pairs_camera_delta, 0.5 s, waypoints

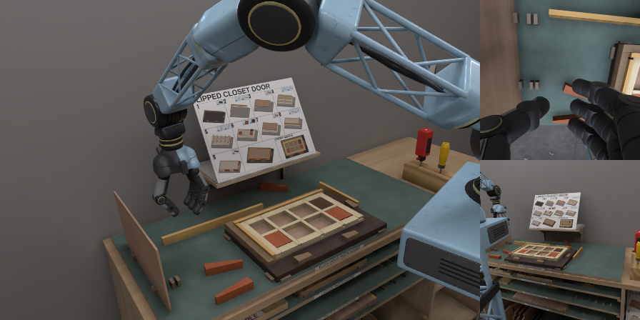R -155 125 1069, 10 91 41, 85 -29 45, 27, tips 0 -26 176, 30 24 178, 0 24 178, -30 24 178. Base. Camera 1610, -5 -92 -40

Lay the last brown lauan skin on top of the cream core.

position x=-115 y=-13 z=-37 rotation rx=+0.7 ry=-0.2 rz=-1.0 grip=+1 thumb thumb_x=+0 thumb_y=-1 thumb_z=+0 index index_x=+0 index_y=+0 index_z=+0 middle middle_x=+0 middle_y=+0 middle_z=+0 ring ring_x=+0 ring_y=+0 ring_z=+0 | base forward=+0 left=+0 turn_left=+0.0
